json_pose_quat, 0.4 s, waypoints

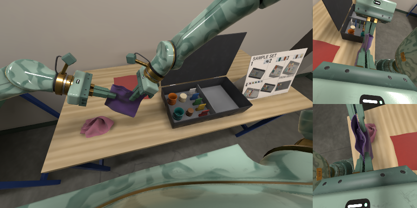R 401 13 276, 1 66 -75, 100 -2 0, 3. L 407 83 305, -2 -83 -55, -100 3 1, 3. Base. Head -14 55. Camera 122 -17 606, 56 -14 -82, -24 -97 0
{"right": {"position": [0.401, 0.013, 0.276], "rotation": [0.248, -0.670, -0.653, -0.252], "gripper": 0.003}, "left": {"position": [0.407, 0.083, 0.305], "rotation": [0.340, 0.616, -0.630, 0.328], "gripper": 0.003}, "base": [0.000, 0.000, 0.000], "head": [-0.242, 0.961]}

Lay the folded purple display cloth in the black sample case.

{"right": {"position": [0.403, 0.007, 0.273], "rotation": [0.171, -0.694, -0.677, -0.176], "gripper": 0.001}, "left": {"position": [0.408, 0.081, 0.285], "rotation": [0.407, 0.576, -0.587, 0.398], "gripper": 0.000}}
